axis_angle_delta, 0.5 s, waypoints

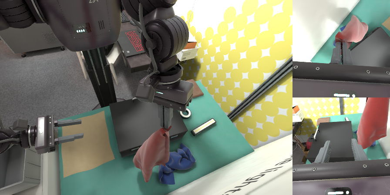R 466 -168 354, 8 94 -33, 100 -8 0, 46. L 627 69 509, 36 -3 -93, -80 -52 -30, 2. Base. Camera 743 -65 848, -50 30 -82, 44 90 6

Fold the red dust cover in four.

right position: 1.3 2.8 -0.5; rotation: 0.99 -0.10 0.07 2.9
left position: -1.9 2.8 6.2; rotation: 0.39 -0.29 -0.87 16.6; gripper: 0.1
base: 0.0 0.0 0.0
